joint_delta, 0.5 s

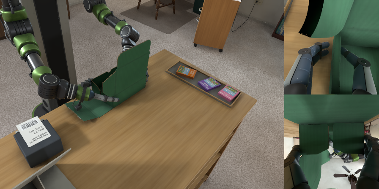R joints 12 -1 85 73 -59 163, 513 -97 53, 1 90 -44, -100 -2 -6, 126, tips 0 -88 137, 12 84 140, -12 85 140. L joints -9 -9 100 42 -50 67, 556 109 24, 70 4 -71, 2 -100 -3, 24, tips 0 27 145, 12 -14 147, -12 -15 147. Torso joints 692. Base. Camera 1101 -571 746, -45 57 -68, 73 68 9

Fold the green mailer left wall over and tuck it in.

R498501499499497499500t500504502i500499501m500499501 L493491494508537471492t500499500i500509500m500509500 B500500500
